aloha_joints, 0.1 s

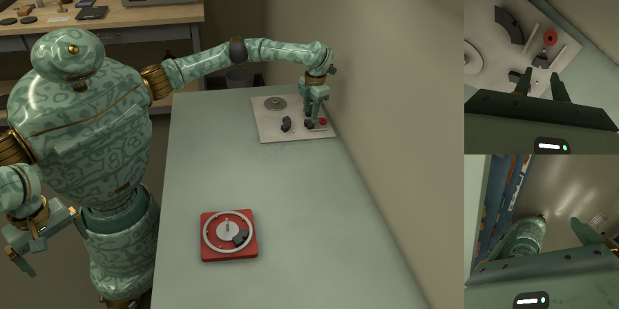R joints 129 62 -90 122 -115 127 -163, 433 -269 130, 0 0 -100, 0 -100 0, 110. L joints 130 72 -108 66 136 -119 101, 520 590 78, 1 0 -100, 92 -39 1, 37. Torso joints 180. Base. Camera 992 -273 748, -53 52 -67, 73 68 -4
[2.272, 1.251, -1.888, 1.150, 2.369, -2.085, 1.768, 0.34, 2.255, 1.087, -1.568, 2.137, -2.001, 2.210, -2.840, 1.00, 0.180, 0.000, 0.000, 0.000]

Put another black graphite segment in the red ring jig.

[2.245, 1.266, -1.886, 1.172, 2.344, -2.044, 1.752, 0.53, 2.255, 1.086, -1.568, 2.137, -2.001, 2.210, -2.840, 1.00, 0.180, 0.000, 0.000, 0.000]
